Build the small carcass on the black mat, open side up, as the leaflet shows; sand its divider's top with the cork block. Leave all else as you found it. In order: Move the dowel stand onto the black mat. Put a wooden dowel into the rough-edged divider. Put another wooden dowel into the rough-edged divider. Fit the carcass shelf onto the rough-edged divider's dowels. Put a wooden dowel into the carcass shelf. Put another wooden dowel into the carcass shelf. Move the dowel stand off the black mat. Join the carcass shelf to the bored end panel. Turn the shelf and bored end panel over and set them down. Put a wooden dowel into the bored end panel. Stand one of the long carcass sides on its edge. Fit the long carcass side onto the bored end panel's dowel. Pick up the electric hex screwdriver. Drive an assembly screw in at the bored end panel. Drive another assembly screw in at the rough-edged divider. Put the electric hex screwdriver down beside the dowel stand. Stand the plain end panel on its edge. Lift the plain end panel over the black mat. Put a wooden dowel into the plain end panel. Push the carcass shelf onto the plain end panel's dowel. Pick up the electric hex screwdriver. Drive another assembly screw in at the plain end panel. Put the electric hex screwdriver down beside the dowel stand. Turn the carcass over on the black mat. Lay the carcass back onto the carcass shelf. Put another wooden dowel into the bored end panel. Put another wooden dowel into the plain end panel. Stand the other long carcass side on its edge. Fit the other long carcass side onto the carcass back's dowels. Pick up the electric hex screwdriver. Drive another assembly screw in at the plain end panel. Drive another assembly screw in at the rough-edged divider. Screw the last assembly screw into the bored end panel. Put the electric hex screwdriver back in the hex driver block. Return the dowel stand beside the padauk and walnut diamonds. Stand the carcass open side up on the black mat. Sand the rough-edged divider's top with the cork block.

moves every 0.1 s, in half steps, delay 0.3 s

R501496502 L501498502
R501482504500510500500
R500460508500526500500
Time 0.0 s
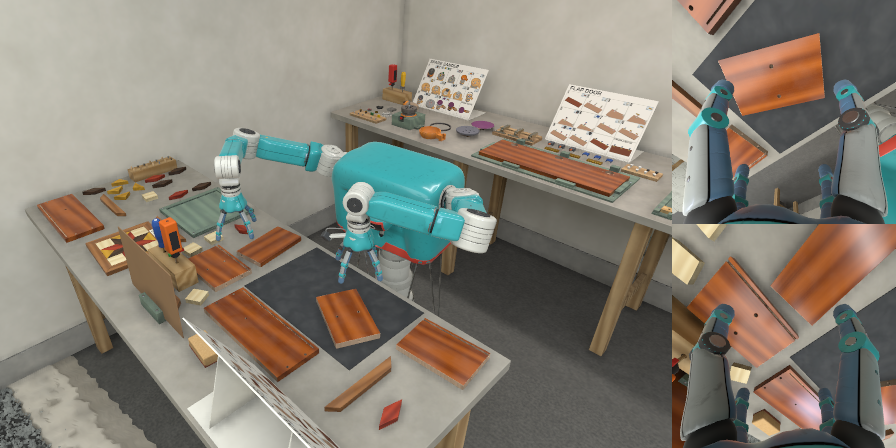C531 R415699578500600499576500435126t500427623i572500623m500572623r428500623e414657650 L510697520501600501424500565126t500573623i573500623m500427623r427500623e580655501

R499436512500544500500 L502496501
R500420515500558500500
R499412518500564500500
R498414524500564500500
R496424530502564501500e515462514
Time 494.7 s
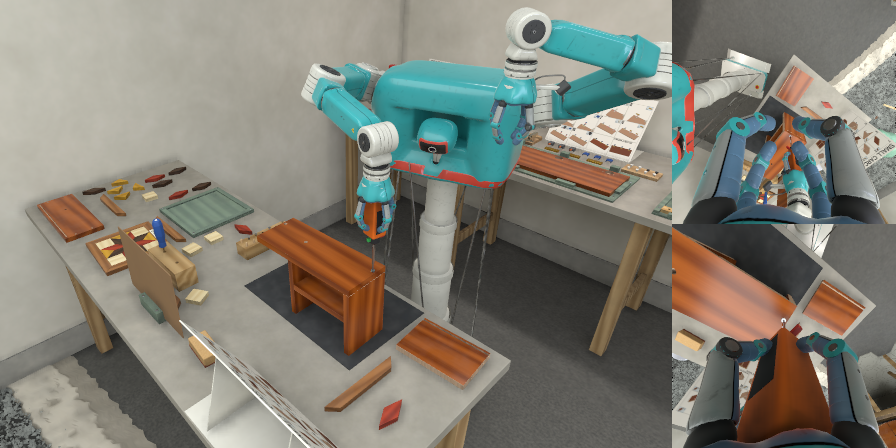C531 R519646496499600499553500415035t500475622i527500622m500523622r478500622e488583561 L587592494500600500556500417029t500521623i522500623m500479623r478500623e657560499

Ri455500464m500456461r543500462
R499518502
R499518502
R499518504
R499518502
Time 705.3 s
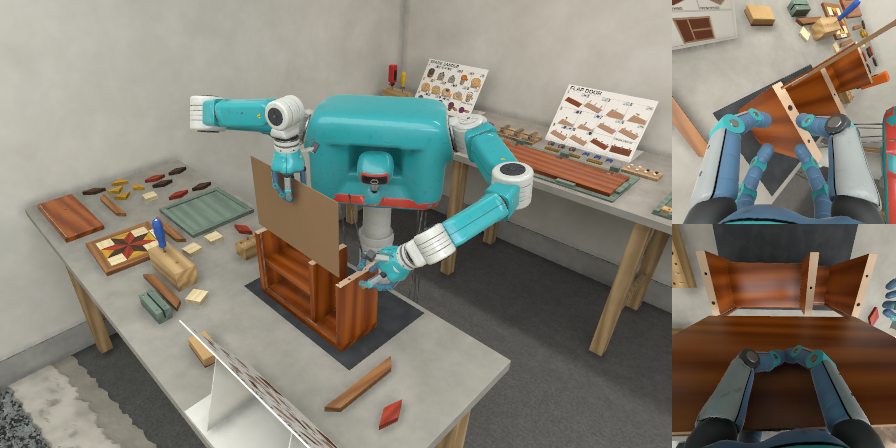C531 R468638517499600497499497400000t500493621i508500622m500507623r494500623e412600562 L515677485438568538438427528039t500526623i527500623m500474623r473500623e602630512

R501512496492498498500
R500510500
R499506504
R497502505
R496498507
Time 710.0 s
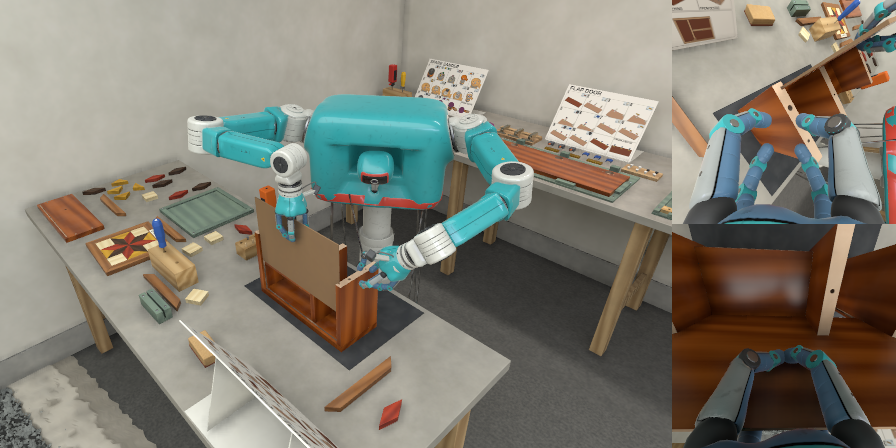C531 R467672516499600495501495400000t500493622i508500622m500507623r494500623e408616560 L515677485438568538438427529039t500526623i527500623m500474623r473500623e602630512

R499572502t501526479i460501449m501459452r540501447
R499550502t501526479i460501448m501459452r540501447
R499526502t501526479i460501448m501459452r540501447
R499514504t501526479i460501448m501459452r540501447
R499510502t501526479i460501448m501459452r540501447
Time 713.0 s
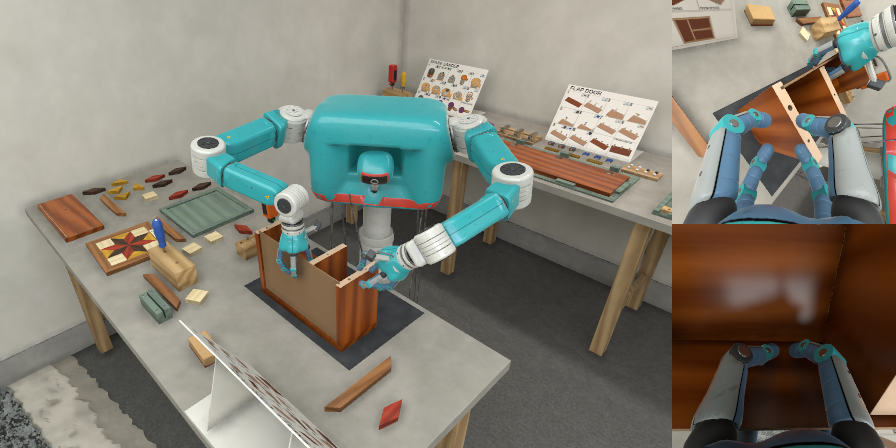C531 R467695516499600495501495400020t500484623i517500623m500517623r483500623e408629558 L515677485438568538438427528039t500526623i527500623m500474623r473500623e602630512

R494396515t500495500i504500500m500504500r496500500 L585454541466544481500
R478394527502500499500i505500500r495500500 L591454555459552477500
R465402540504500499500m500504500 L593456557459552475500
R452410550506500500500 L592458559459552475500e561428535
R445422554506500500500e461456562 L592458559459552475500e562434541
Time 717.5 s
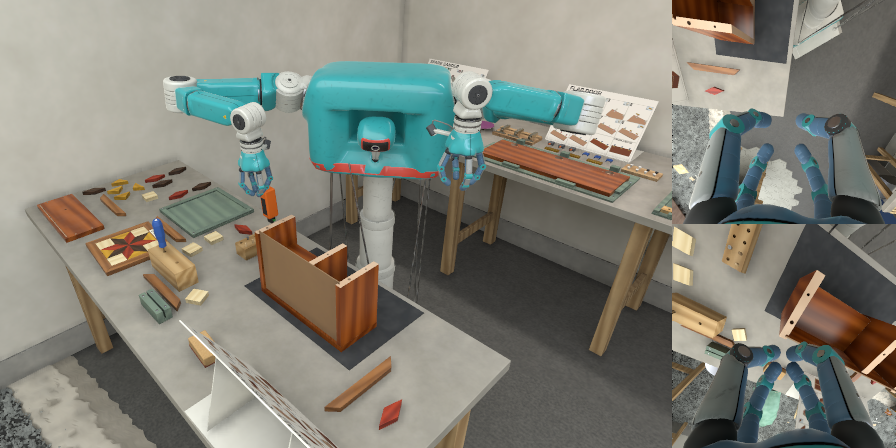C531 R438658554500600500554500416020t500483623i516500623m500516623r484500623e383597601 L569626509500600500490500600039t500526623i527500623m500474623r473500623e638590526

R461592564500452500500
R460592566500450500500
R460592566500450500500
R460592566498450499500
R460592566498450499500
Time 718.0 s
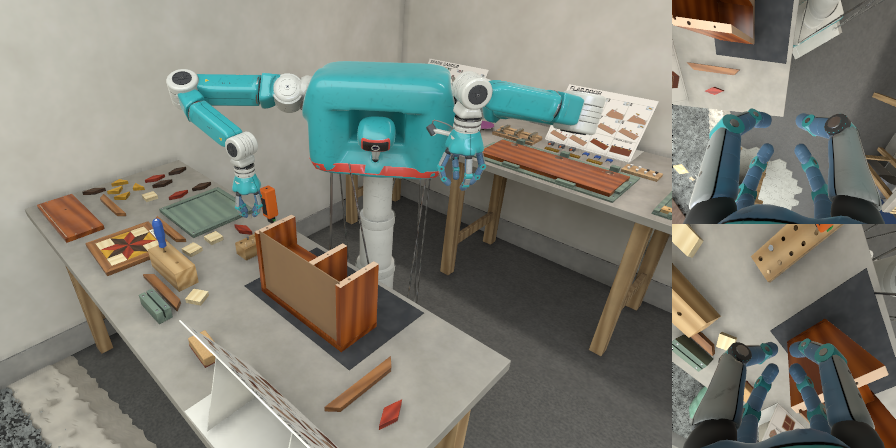C531 R427684572500600500587501450023t500482623i518500623m500518623r482500623e381599618 L569626509500600500490500600039t500526623i527500623m500474623r473500623e638590526

R461588562500454500500
R467574554500462500500
R477554541500470500500
R488526522500484500500
hold
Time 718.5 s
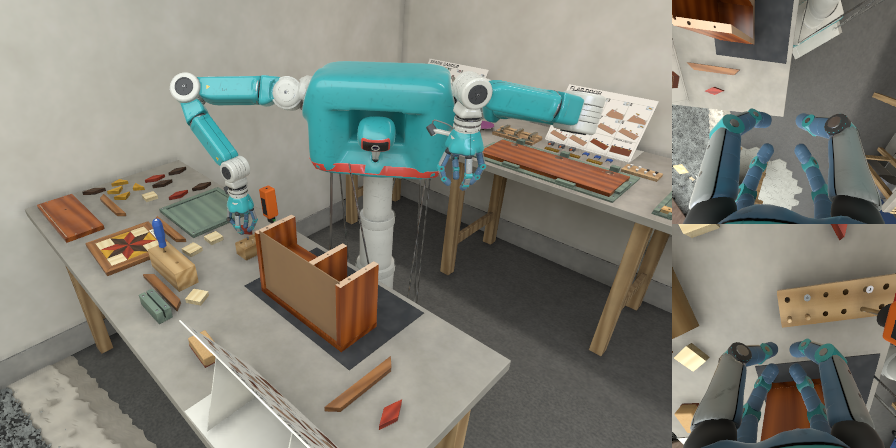C531 R416709589500600500600500492023t500482623i518500623m500518623r482500623e381604626 L569626509500600500490500600039t500526623i527500623m500474623r473500623e638590526

R500498500
hold
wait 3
R502498499
hold
hold
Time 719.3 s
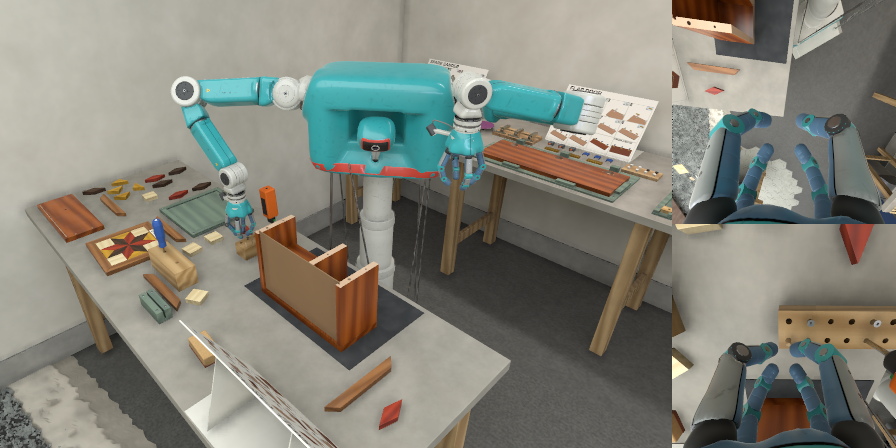C531 R415713591500600500600500499023t500482623i518500623m500518623r482500623e381605626 L569626509500600500490500600039t500526623i527500623m500474623r473500623e638590526

R499500502
R501514504
R505528505
R507538506
R507542506
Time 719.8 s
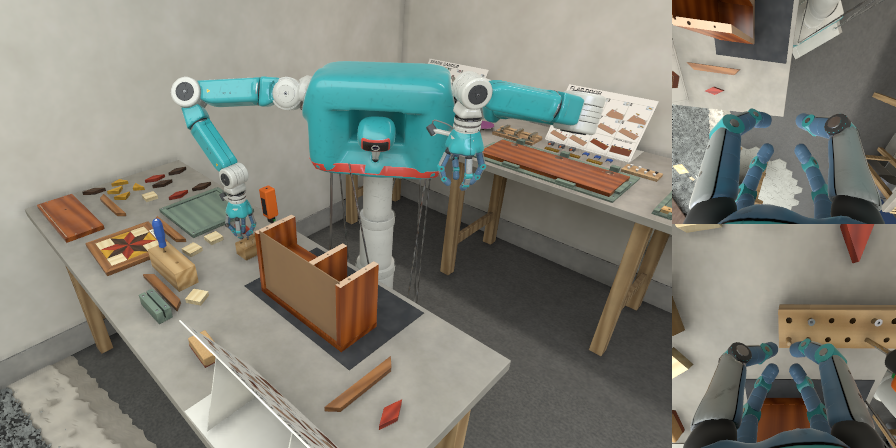C531 R415714591500600500600500499023t500482623i518500623m500518623r482500623e381607626 L569626509500600500490500600039t500526623i527500623m500474623r473500623e638590526

R505534503
R501522502
R499510502
hold
hold
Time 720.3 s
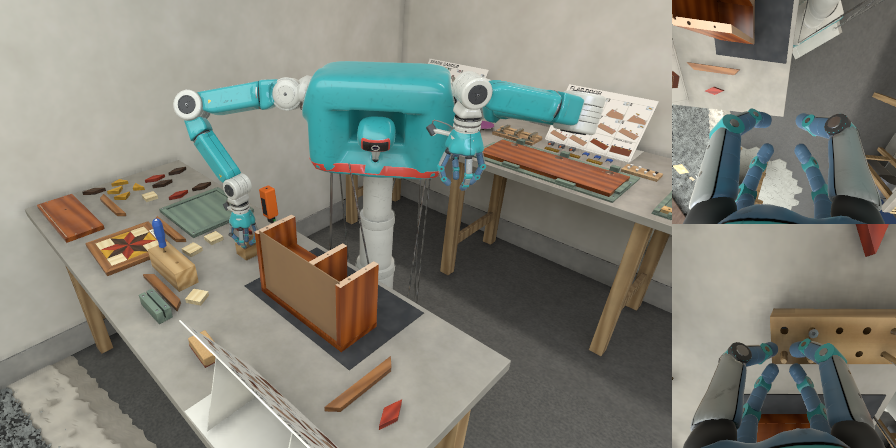C531 R416724592500600500600500499023t500482623i518500623m500518623r482500623e382616625 L569626509500600500490500600039t500526623i527500623m500474623r473500623e638590526

Rt500505500i496500500m500496500r504500500
Ri495500500m500495500r505500500
Rt500506500i495500500m500495500
Rt500506500i494500500m500495500r505500500
Rt500505500i494500500m500495500r505500500
Rt500506500i494500500m500495500r505500500
Rt500506500i494500500m500494500r505500500
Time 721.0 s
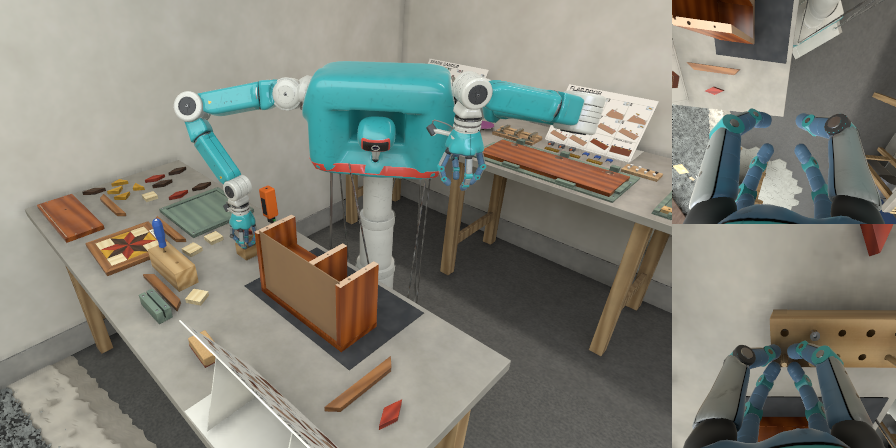C531 R416724592500600500600500499013t500487623i513500623m500514623r486500623e382616625 L569626509500600500490500600039t500526623i527500623m500474623r473500623e638590526

R500500500t500501500i499500500m500499500
Rt500510494i485500491m500485491r515500491
Rt500519486i473500479m500472479r527500479
Rt500525479i466500468m500465468r534500468
Ri467500469m500466469r533500470
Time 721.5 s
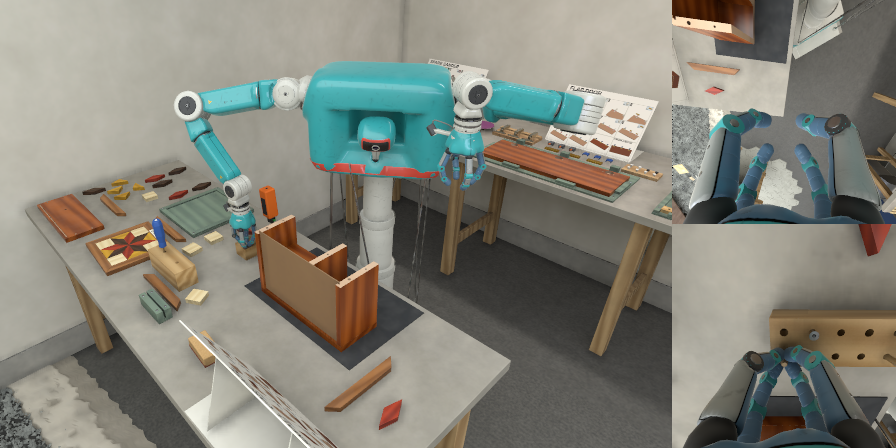C531 R416724592500600500600500499005t500492624i509500624m500510624r490500624e382616625 L569626509500600500490500600039t500526623i527500623m500474623r473500623e638590526

Rt500522482i468500471r532500471
Rm500466470
Rt500521483
hold
hold
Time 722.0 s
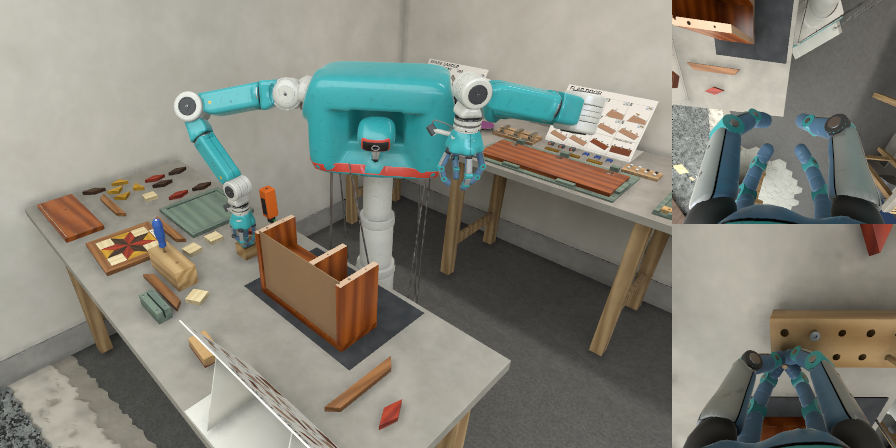C531 R416724592500600500600500499001t500495622i506500622m500509623r492500622e382616625 L569626509500600500490500600039t500526623i527500623m500474623r473500623e638590526

R500488500
R500474500
R501450496500498500500
R504428486500496500500
R508416461500486500500
R512414431500474500500t500521484i469501473m500466469r533501471
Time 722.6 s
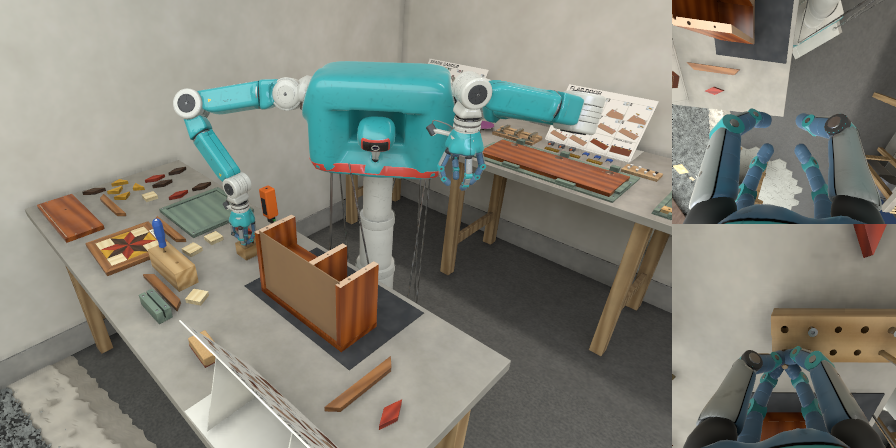C531 R416719592500600500600500500001t500495622i506500622m500509623r492500622e381611625 L569626509500600500490500600039t500526623i527500623m500474623r473500623e638590526

R515416417500470500500
R517418418501470498500i469501473r533501471
R523418419501470498500i469501472r533501470
R532418424500468500500i469501472r533501470
R549420432500462500500i469501472m500465468r533501470
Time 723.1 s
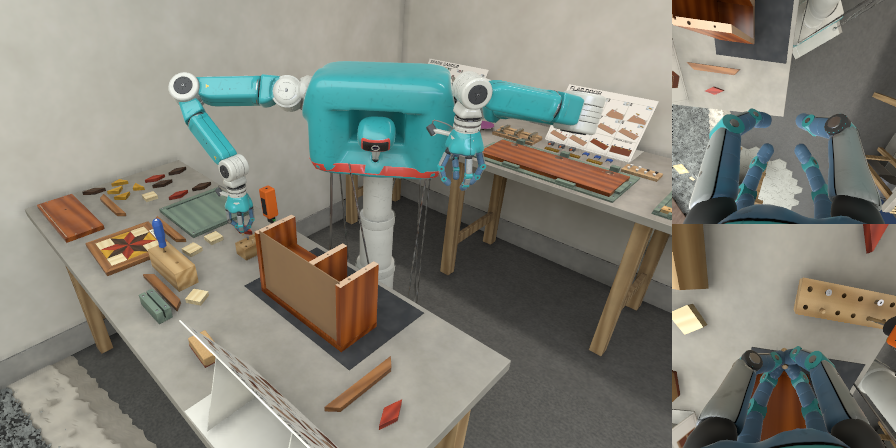C531 R420696574500600500598500521001t500495622i506500622m500509623r492500623e381601620 L569626509500600500490500600039t500526623i527500623m500474623r473500623e638590526

R566424439500456500500i469501473r533501470
R576430447500454500500i469502473r533501470
R580438455500456500500i469502473r533502470
R564466467500466500500i469502473r533502470
R540494480500478500500i469502473r533502470
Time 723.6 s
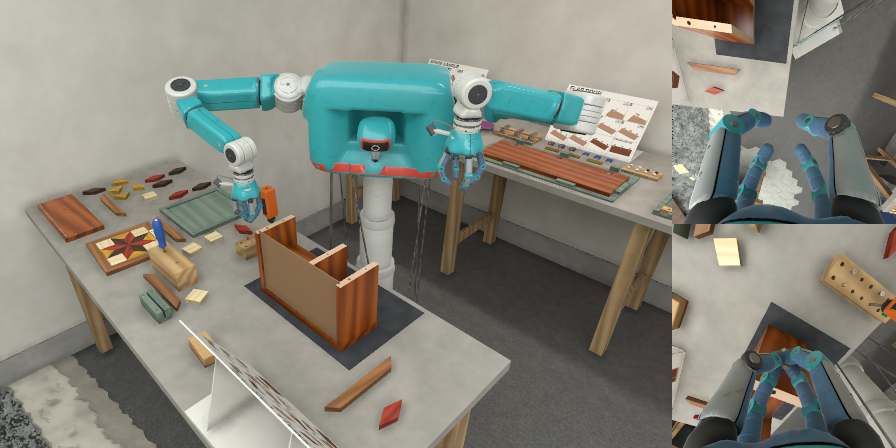C531 R435675556500600500583500556001t500495622i506500622m500509623r492500622e383603603 L569626509500600500490500600039t500526623i527500623m500474623r473500623e638590526

R519504492501490498500t500520485i469502473r533502470
Ri469502473r533502470
Ri469502473r533502470
Ri469502473r533502470
R499500502i469502473m499465467r533502470
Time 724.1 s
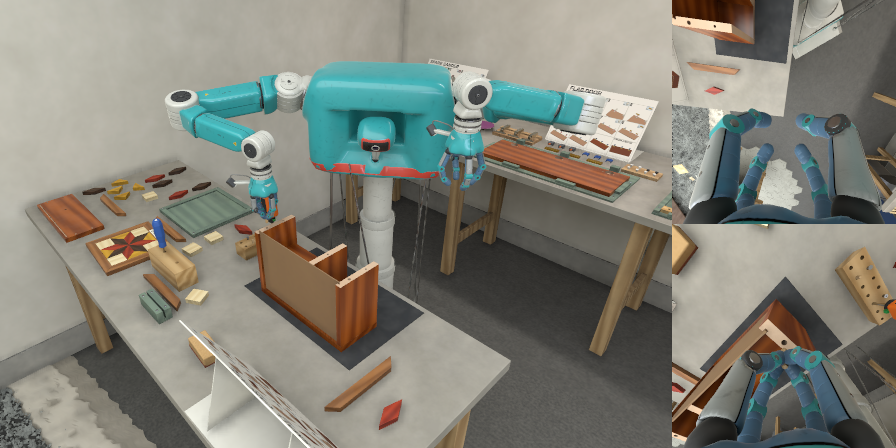C531 R445672551500600500571500571001t500495622i506500622m500509623r492500622e386607592 L569626509500600500490500600039t500526623i527500623m500474623r473500623e638590526

R501512502i469502473r533502470
R501524502499500502500i469502473r533502470
R501520502i469502473m499465467r533502470
R501512502i469503473m499465467r533502470
R501510502i469503474m499465467r533503470
R499510502i469503474m499465467r533503470
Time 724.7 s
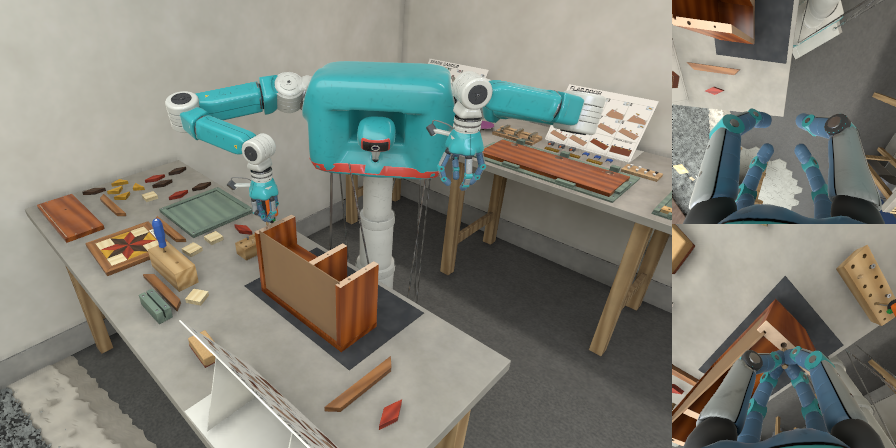C531 R445675551499600500571500570001t500495622i506500622m500509623r492500622e386609591 L569626509500600500490500600039t500526623i527500623m500474623r473500623e638590526

R503512503i469503472r532503470
R505514503i469503472m499466468r532503470
R505512503i468503472m499466468r532503470
Ri468503472r532503471
Ri468503473r532503472
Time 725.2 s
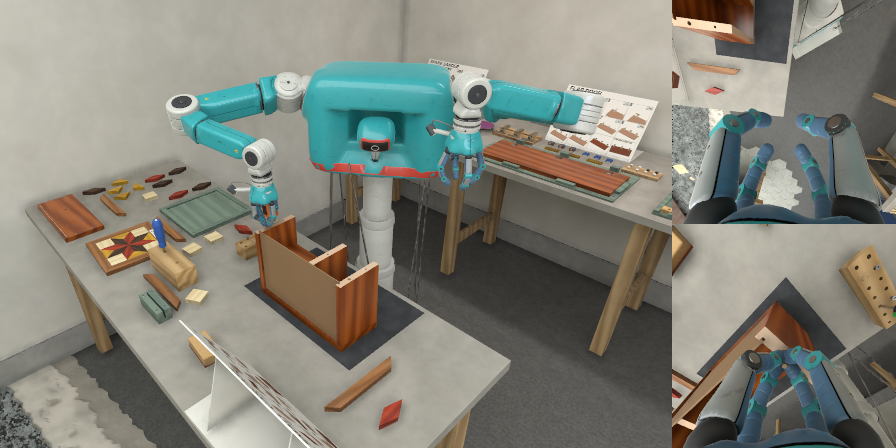C531 R444678551499600500571501570001t500494622i507500622m500508622r493500622e386611591 L569626509500600500490500600039t500526623i527500623m500474623r473500623e638590526

Ri468503473r532503472
Ri468503472r532503471
Ri468503472r532503471
Ri468503473r532503472
Ri468503473r532503472
R503506503i468503473r532503472
R501506502i468503472r532503471
R501504502i468503472r532503471
Ri468503472r532503471
R499504504i468503472r532503471
R501502502i468503472r532503471
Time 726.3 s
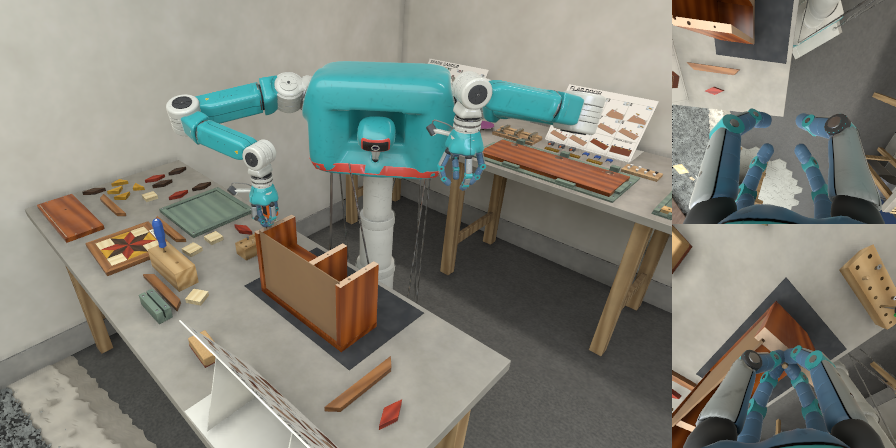C531 R444678551499600500571501570001t500494622i507500622m500508622r493500622e386611591 L569626509500600500490500600039t500526623i527500623m500474623r473500623e638590526

R504500501i468503472r532503471
R501500502i468503472r532503471
R499498502i468503472r532503471
R501496502i468503472r532503471
R501498502i468503472r532503471
R501502502i468503472r532503471
R501504502i468503472r532503471
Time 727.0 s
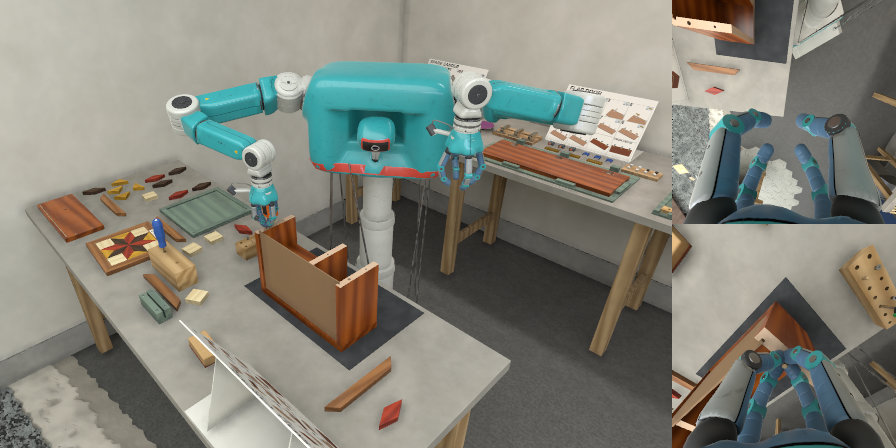C531 R444678551499600500571500570001t500494622i507500622m500509622r492500622e386610592 L569626509500600500490500600039t500526623i527500623m500474623r473500623e638590526

Ri468503472r532503471
R501504504i468503472r532503471
R501502504i468503472r532503471
R503500505i468503472r532503471
R505500505i468503472r532503471
R505498503i468503472r532503471
Ri468503472r532503471
R501500502i468503472r532503471
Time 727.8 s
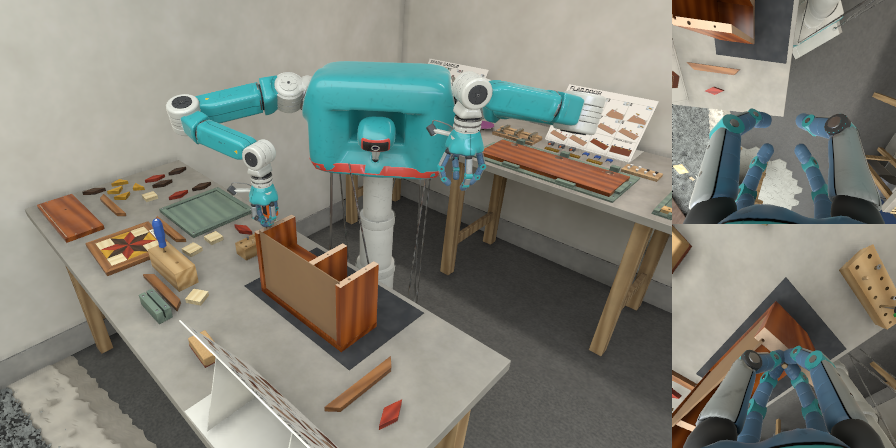C531 R444678551499600500571501570001t500494622i507500622m500508622r492500622e386610592 L569626509500600500490500600039t500526623i527500623m500474623r473500623e638590526

R501502502i468503472r532503471
Ri468503472r532503472
R501504502i468503472r532503472
Ri468503472r532503472
R504502501i468503472r532503472
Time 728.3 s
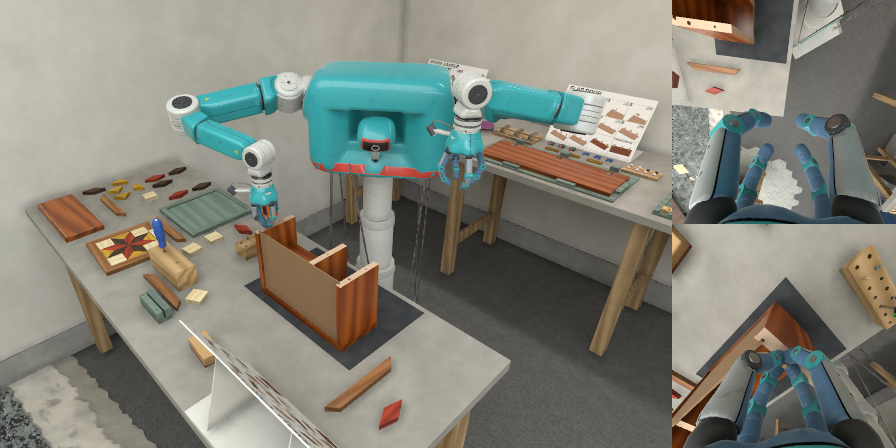C531 R444678551499600500571501570001t500494622i507500622m500508622r493500622e386610592 L569626509500600500490500600039t500526623i527500623m500474623r473500623e638590526

R504500499i468503472r532503472
Ri468503472r532503472
R502498499i468503472r532503472
Ri468503472r532503472
R500500500i468503472r532503472
R500502500i468503472r532503472
Ri468503472r532503472
R500504500i468503472r532503472
R500502500i468503472r532503472
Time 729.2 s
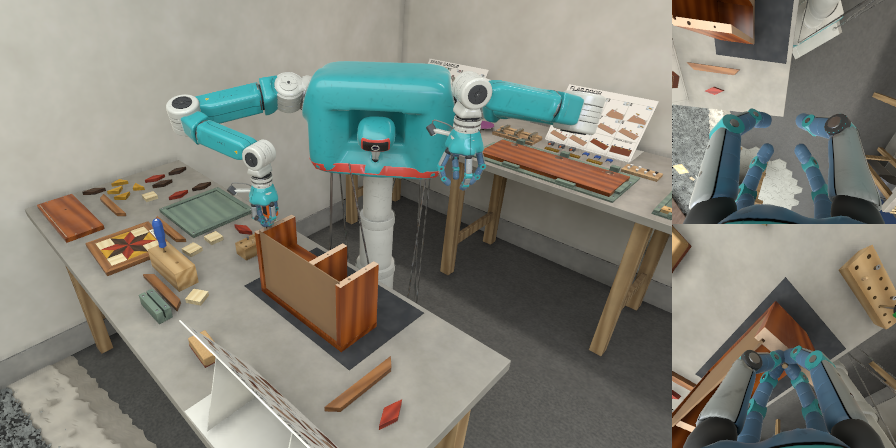C531 R444678551499600500571500570001t500494622i507500622m500509622r493500622e386611591 L569626509500600500490500600039t500526623i527500623m500474623r473500623e638590526

R499500498i468503472r532503472
R497500497i468503472r532503472
R498498499i468503472r532503472
R496496501t500520485i468503472r532503472
R496500499i468503472r532503472
R498502499i469503472m500465467r532503471
R498504499i469503472r532503471
R500504500i469503472r532503471
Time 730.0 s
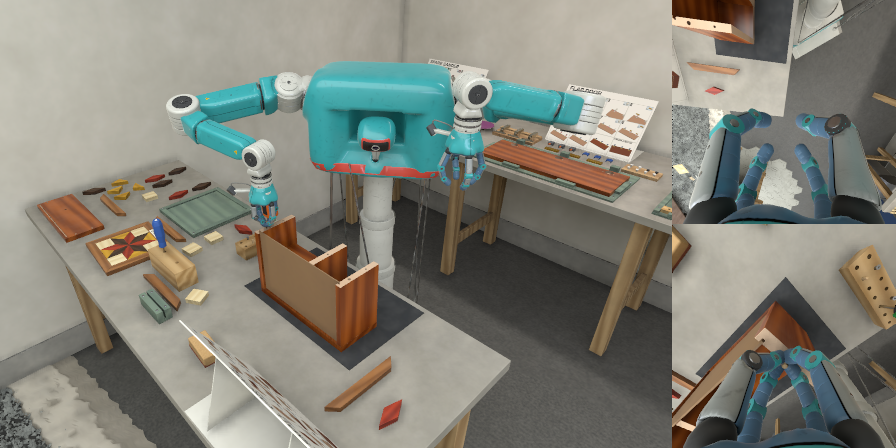C531 R444678551500600500571500571001t500494622i506500622m500509622r492500622e386610592 L569626509500600500490500600039t500526623i527500623m500474623r473500623e638590526

R500506500i469503472r532503471
R498504501t500520486i469503473r532503472
R499502504i469503473r532503472
R499502502i469503473r532503472
Ri469503472r532503471
Ri469504472r532503471
R499504502i469504472r532503471
Ri469504472r532503471
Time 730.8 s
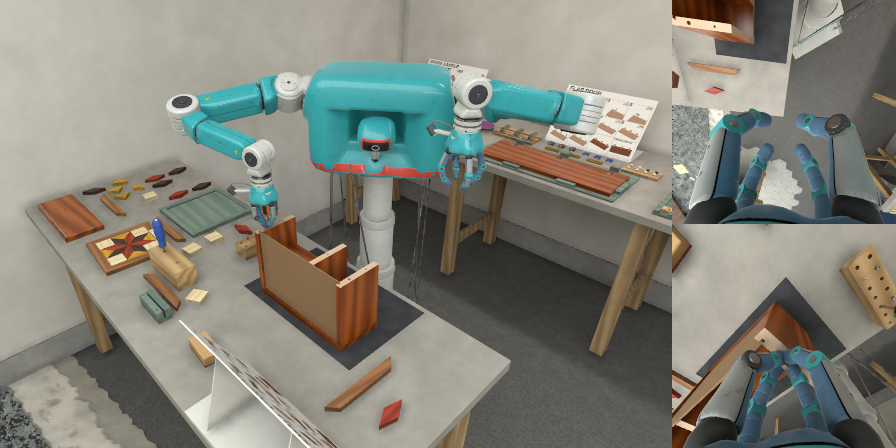C531 R444678551500600500571500570001t500494622i506500622m500509622r492500622e386610592 L569626509500600500490500600039t500526623i527500623m500474623r473500623e638590526

R501502504i469504472r532503471
R500500506i469504472r532504471
Ri469504472r532503471
R504498507500500500500t500520485i469504473r532504471
R506498508i469504473r532504471
Ri469504473m500465466r533503471
R506496508i469504473r532503471
R505498505i469504473m500465467r532503471
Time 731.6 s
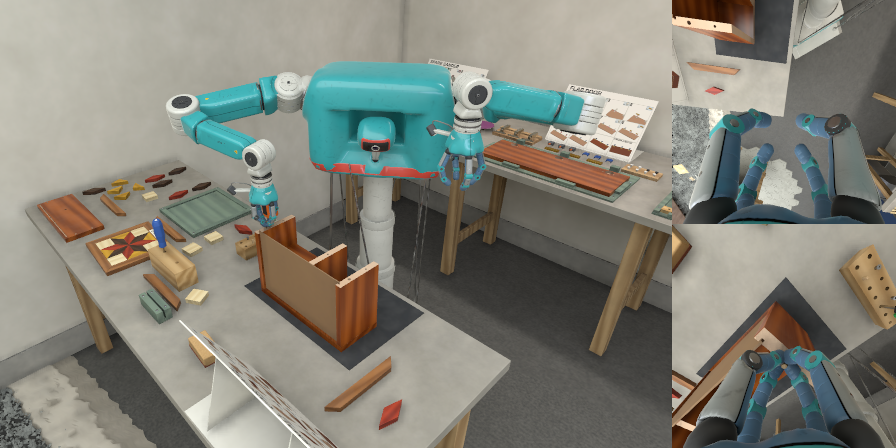C531 R444678551499600499571501570001t500494622i506500622m500508622r492500622e386610592 L569626509500600500490500600039t500526623i527500623m500474623r473500623e638590526

R503500503t500521485i469504473r532503471
R503502503i469504473r532503471
R503504503i469504473m500466468r532503471
R501504502i469504473r532503471
R503504503i469504473r532503472
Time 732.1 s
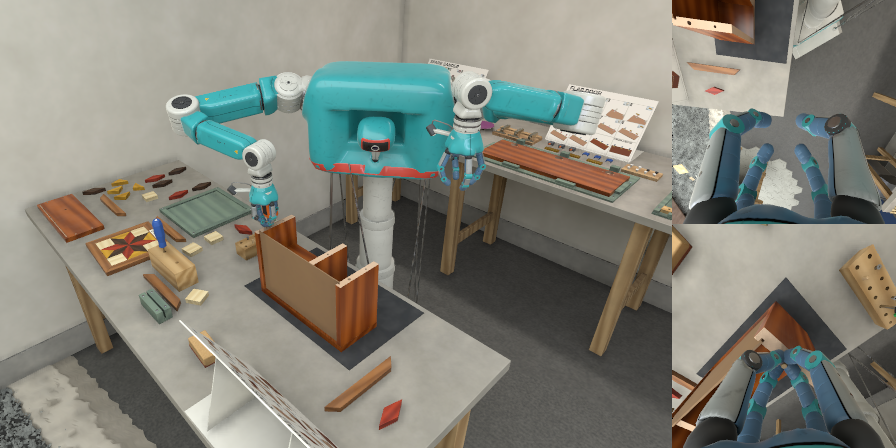C531 R444678551499600500571501570001t500494622i506500622m500508622r492500622e386611592 L569626509500600500490500600039t500526623i527500623m500474623r473500623e638590526

R506502502i469504473r532503472
R508500502i469504473r532503472
R503502503i469504473r532503472
R501502502i469504473r532503472
R501504502i469504473r532504472
Ri469504473r532504472
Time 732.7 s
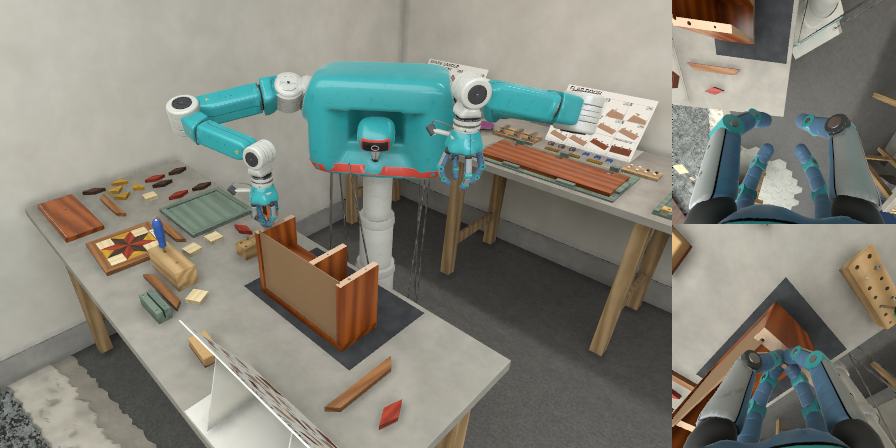C531 R444678551499600500571501570001t500494622i507500622m500508622r492500622e386611592 L569626509500600500490500600039t500526623i527500623m500474623r473500623e638590526

Ri469504473r532504472
Ri469504473r532504472
R504500499i469504473r532504472
R507500498i469504473r532504472
Ri469504473r532504472
R505498497i468504473r532504472
R502498499i468504473r532504472
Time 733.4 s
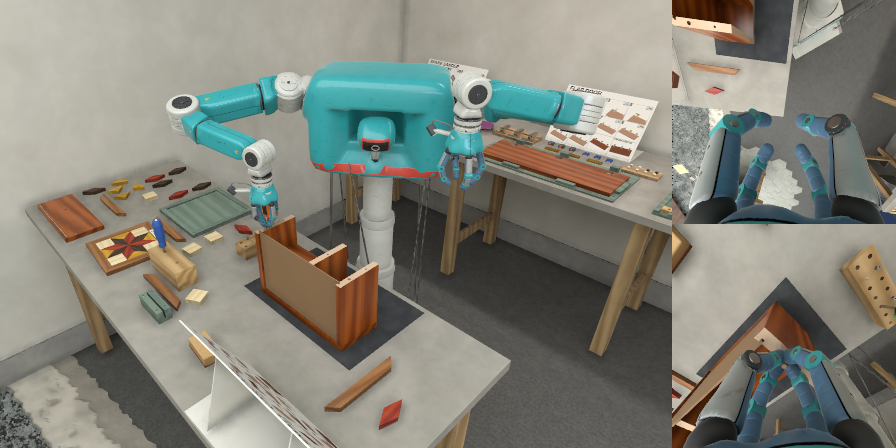C531 R444678551499600500571501570001t500494622i507500622m500508622r492500622e386611591 L569626509500600500490500600039t500526623i527500623m500474623r473500623e638590526

R501500498i468504472r532504472
R500502500i468504472r532504472
Ri468504472r532504472
R501504498i468504472r532504472
R501502496i468504472r532504472
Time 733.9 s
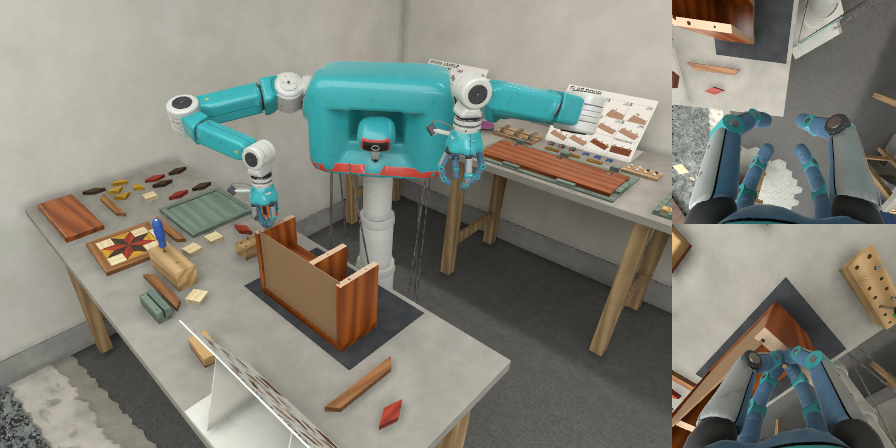C531 R444678551499600500571501570001t500494622i507500622m500509622r492500622e386611592 L569626510500600500490500600039t500526623i527500623m500474623r473500623e638590526

R501500496i468504472r532504472
R501500498i468504472r532504472 L500498500
R500502500i468504472r532504472
Ri468504472r532504472
R500504500i468504472r532504472
Ri468504472r532504472
R498504499i468504472r532504472
R497502497i468504472r532504472
R497500495i468504472r532504472
R497498495i469504472r532504472
R497498497i469504472r532504472
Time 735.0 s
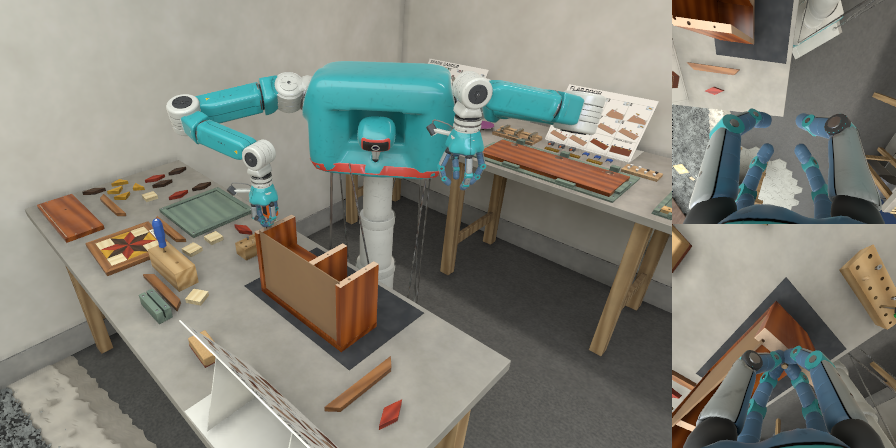C531 R444678551500600500571500571001t500494622i507500622m500509622r492500622e386611592 L569626510500600500490500600039t500526623i527500623m500474623r473500623e638590526

R496500499i469504472r532504472
Ri469504473r532504472
R498502501i469504473r532504472
Ri469504473r532504472
R498504499i469504473r532504472
R496504499i469504473r532504472
R494500500i469504473r532504472
Rt500519486i469504473r532504472
R492500500i469504473r532504472
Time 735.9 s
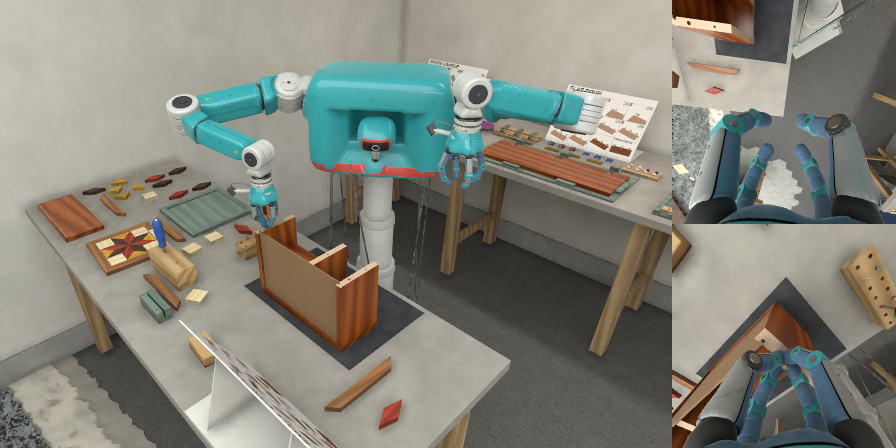C531 R444678551500600500571500571001t500495622i506500622m500509622r492500622e386611592 L569626510500600500490500600039t500526623i527500623m500474623r473500623e638590526

R493498502i469504473r532504472
R497498503i469504474r532504472
R498502501i470505474r533504472
R498504501i470505474r533504472
Ri469505473r533504471
R498506501i469505474r532504472
R497504503i469505474r532504472
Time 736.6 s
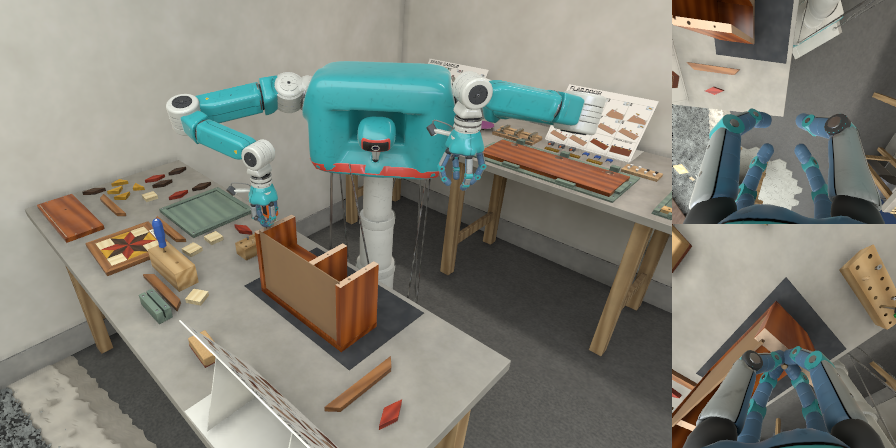C531 R444678551500600500571500571001t500495622i506500622m500509622r492500622e386610592 L569626509500600500490500600039t500526623i527500623m500474623r473500623e638590526

R496502507i469505473r532504471
R497502503i470505473r532505471
Ri470505474r533505471
R497504503i470505473r533505471
R498506501i470505473r533505471
Ri470505474r533505471
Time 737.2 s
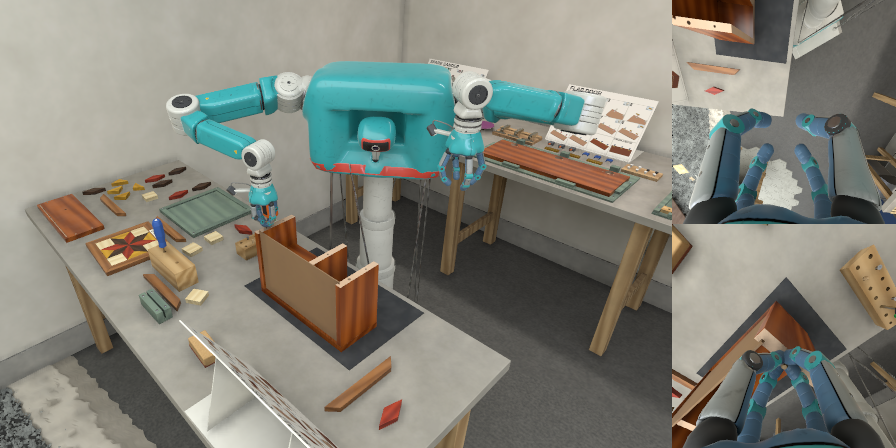C531 R444678551500600500571500571001t500495622i506500622m500509622r492500622e386610592 L569626509500600500490500600039t500526623i527500623m500474623r473500623e638590526

R499504504i470505474r532505471
R498502508i470505474r532505471
Ri470505474r533505471
R502500509i470505474r533505471
Ri470505474r533505471
R500500506i470505474m499464465r533505471
R499502504i470505474m499465467r533505471
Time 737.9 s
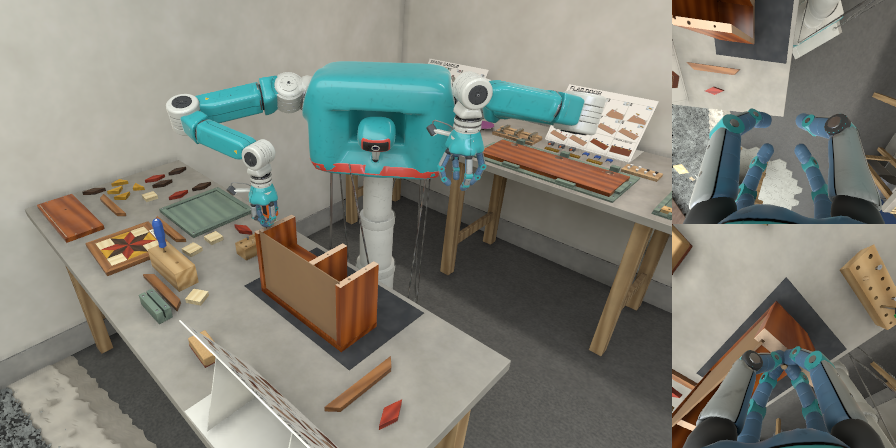C531 R444678551500600499571501570001t500494622i506500622m500509622r492500622e386610592 L569626509500600500490500600039t500526623i527500623m500474623r473500623e638590526

R499504504i470505474m499465468r533505471
Ri470505474m499465468r533505471
R501504504i470505474m499465468r533505471
R502502507i470505474r533505471
R504502507i470505474r533505471
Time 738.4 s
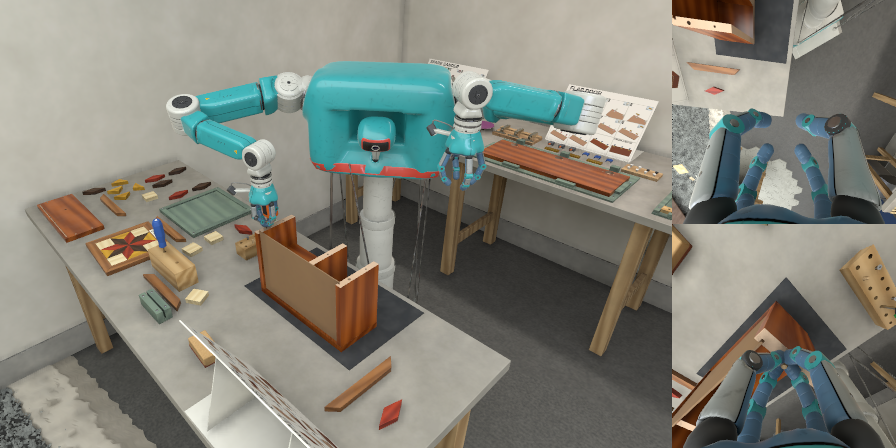C531 R444678551500600499571501570001t500494622i506500622m500509622r492500622e386611592 L569626509500600500490500600039t500526623i527500623m500474623r473500623e638590526

R506502508i470505474m499465467r533505471
R508498508i470505475m499465468r533505471
R505498505i470505475m499465467r533505471
R501502502i470505475m499465467r533505471
Ri470505474m499466468r533505470
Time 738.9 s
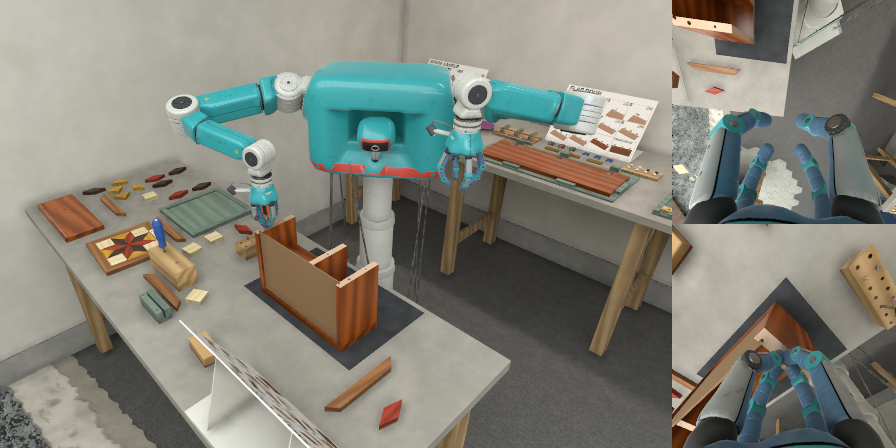C531 R444678551499600499571501570001t500494622i506500622m500508622r492500622e386611592 L569626509500600500490500600039t500526623i527500623m500474623r473500623e638590526

R501504504i470505474m499466468r533505470
Ri470505474m499466468r533505471
R503504503i470505474m499466468r533505471
R506502502i470505474m499466468r533505471
R508500502i470505474m499466468r533505470
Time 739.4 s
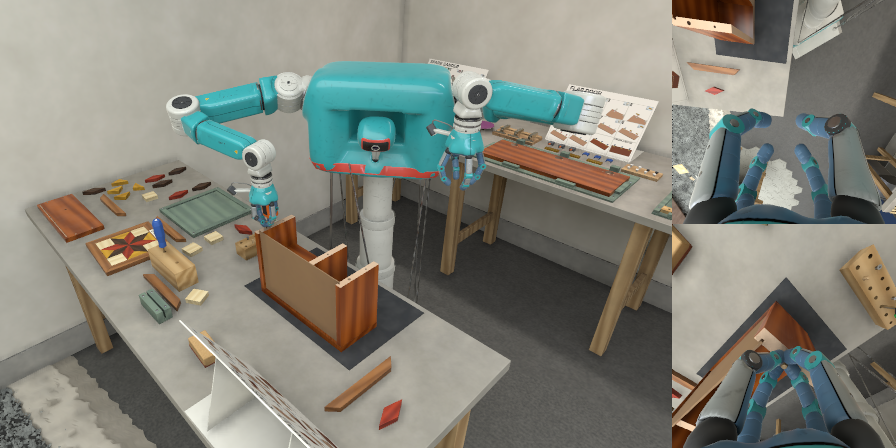C531 R444678551499600499571501570001t500494622i506500622m500508622r492500622e386611592 L569626509500600500490500600039t500526623i527500623m500474623r473500623e638590526

R510500503i470505474m499466468r533505470
R506498500i470505474m499466468r533505470
R504498499i469505474m499466469r533505471
R502500501i469505474m499466469r532505471
R502502501i469505473m499466468r532505471
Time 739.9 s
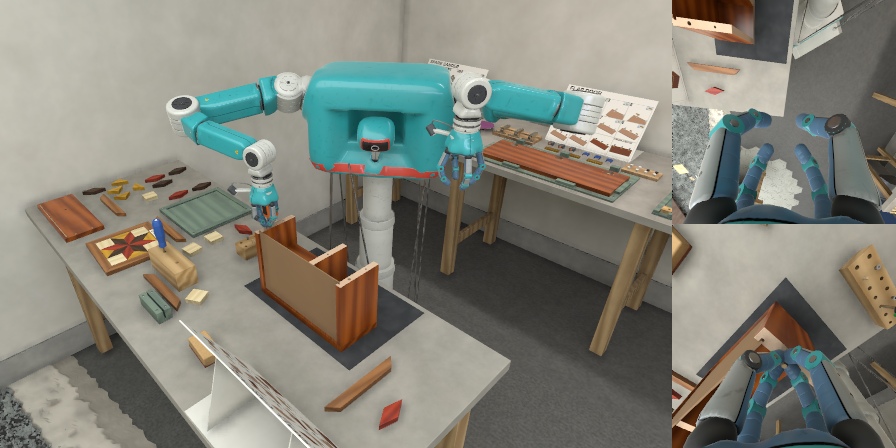C531 R444678551499600500571501570001t500494622i507500622m500508622r492500622e386611591 L569626509500600500490500600039t500526623i527500623m500474623r473500623e638590526

R502504501i469505473m499466468r533505471
Ri469505473m499466468r532505471
R504502499i469505474m499466469r532505471
R505500495i469505474m499466469r532505471
R505500497i469505473m499466468r532505471
R502502501i469505473m499466468r532505471
Ri469505473m499466469r532505472
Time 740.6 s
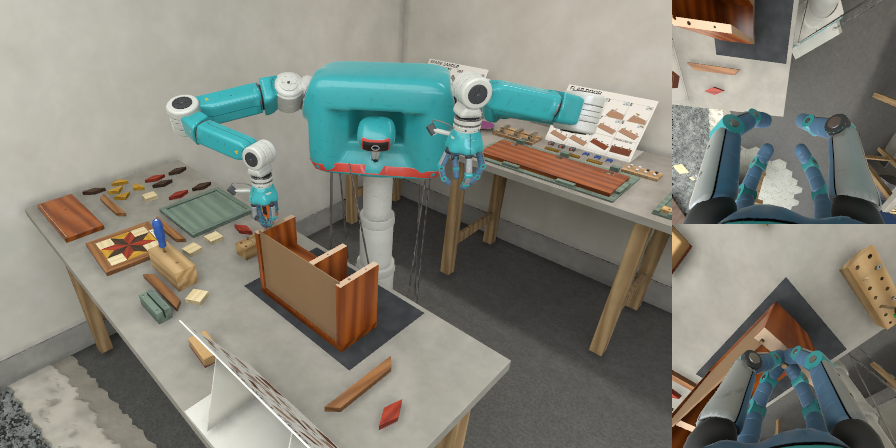C531 R444678551499600500571501570001t500494622i507500622m500508622r493500622e386611591 L569626510500600500490500600039t500526623i527500623m500474623r473500623e638590526

R502504501i469505473m499466468r532505471
R501504502i469505473m499466468r532505471
Ri469505474m499466469r532505472
R501502498i469505473m499466468r532505472
R501500496i469505473m499466468r532505472
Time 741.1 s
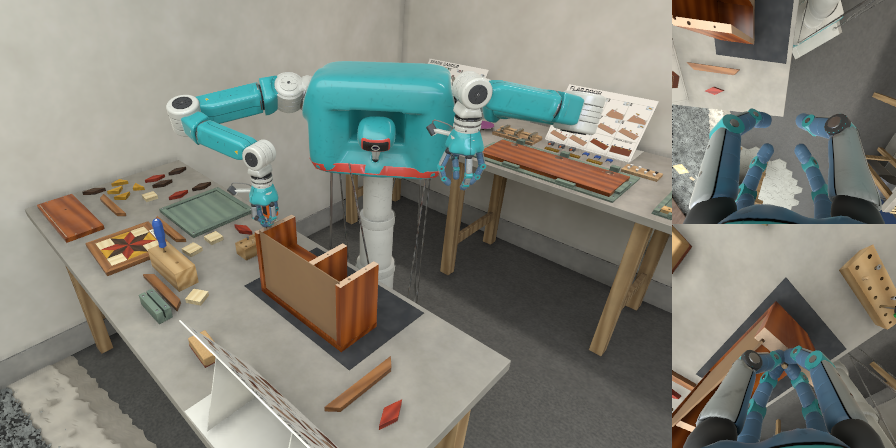C531 R444678551499600500571501570001t500494622i507500622m500508622r492500622e386611592 L569626510500600500490500600039t500526623i527500623m500474623r473500623e638590526

R503500497i469505474m499466469r532505472
R502498494i469505473m499466468r532505472
R501498496i469505473m499466468r532505472
R501500498i469505473m499465468r532505472
R500500500i469505473m499465468r532505472
R500502500i469505473m499465468r532505472
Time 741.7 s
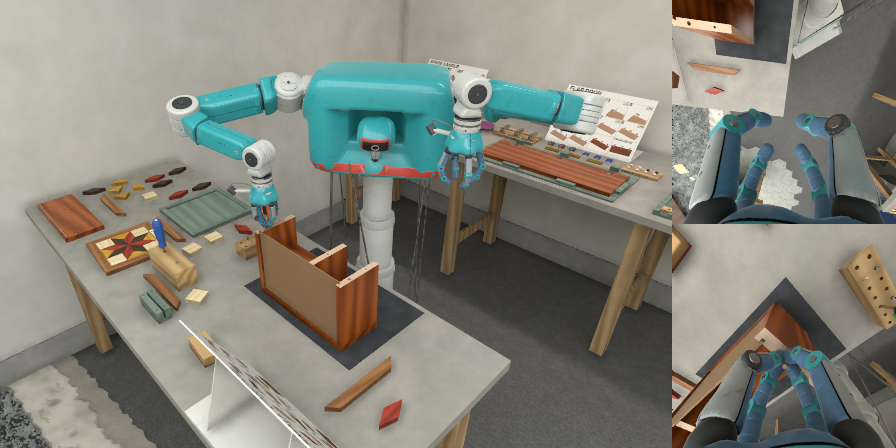C531 R444678551499600500571500571001t500494622i507500622m500509622r493500622e386611591 L569626510500600500490500600039t500526623i527500623m500474623r473500623e638590526

Ri469505473m499465468r532505472
Ri469505473m499465468r532505472
Ri469505473m499465468r532505472
Ri469505473m499465468r532505472
Ri469505473m499465468r532505472
Ri469505473m499465468r532505472
R502504501i469505473m499465468r532505472
R503504503501500498500i469505473m499465468r532505472
Ri469505473m499466468r532505472
Ri469505473m499466468r532505472
Ri469505473m499466468r532505472
R503502503t500515490i475502481m499472478r526502481
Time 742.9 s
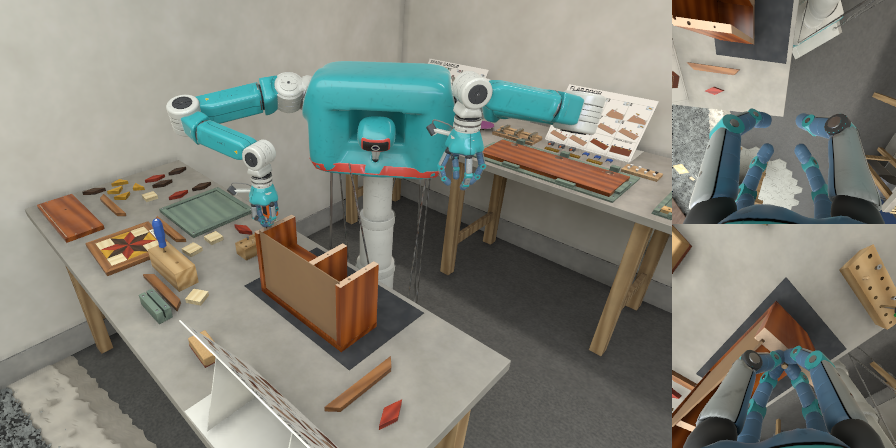C531 R444678551500600500571500570001t500494622i507500622m500509622r492500622e386611592 L569626509500600500490500600039t500526623i527500623m500474623r473500623e638590526

R503500503t500505497i490502495m500489494r510502495
Rt500499500i501500500m500501500r499500500
Rt500498500i502500500m500502500r498500500
R503502503t500497500i503500500m500503500r497500500
Rt500497499i503500499m500503499r497500499
Rm500502500
Rm500501500r499500500
R501496502t500499500i502500500
